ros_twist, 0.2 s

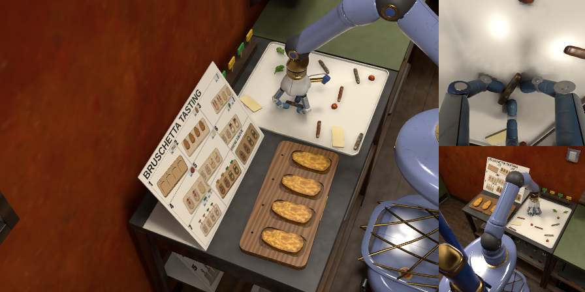R 557 -8 3, 1 0 -100, 4 100 0, 31, tips 0 -24 132, 20 11 132, -20 12 132. Base. Camera 186 1116 1309, 31 -54 -78, -90 -43 -7

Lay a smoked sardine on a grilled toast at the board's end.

twist: {linear: {x: 0.000, y: 0.000, z: 0.000}, angular: {x: 0.00, y: 0.00, z: 0.00}}
gripper: {position: 0.017}
thumb: {thumb_x: 0.000, thumb_y: 0.018, thumb_z: -0.003}
index: {index_x: -0.021, index_y: -0.011, index_z: -0.002}
middle: {middle_x: 0.021, middle_y: -0.013, middle_z: -0.001}
cmd_vel: {linear: {x: 0.000, y: 0.000}, angular: {z: 0.00}}
